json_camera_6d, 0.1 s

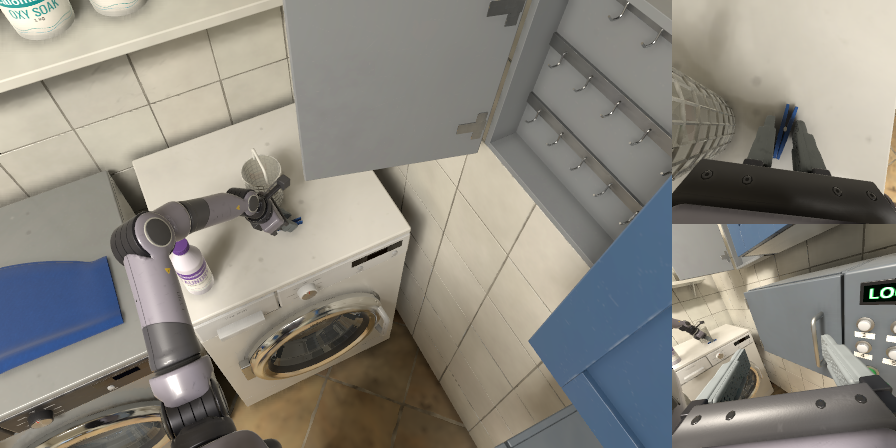R 238 659 609, 34 -76 55, 94 30 -16, 94. L -123 -6 1326, 42 20 89, 51 75 -41, 25. Camera 1136, -2 -53 -85
{"right": {"position": [0.238, 0.659, 0.609], "rotation": [0.046, -0.573, -0.819, 0.939, 0.305, -0.160], "gripper": 0.094}, "left": {"position": [-0.123, -0.006, 1.326], "rotation": [0.752, -0.625, -0.209, 0.511, 0.753, -0.414], "gripper": 0.025}}

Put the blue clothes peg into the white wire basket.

{"right": {"position": [0.238, 0.659, 0.609], "rotation": [0.046, -0.573, -0.818, 0.939, 0.305, -0.161], "gripper": 0.094}, "left": {"position": [-0.126, -0.005, 1.325], "rotation": [0.764, -0.610, -0.211, 0.495, 0.763, -0.416], "gripper": 0.025}}
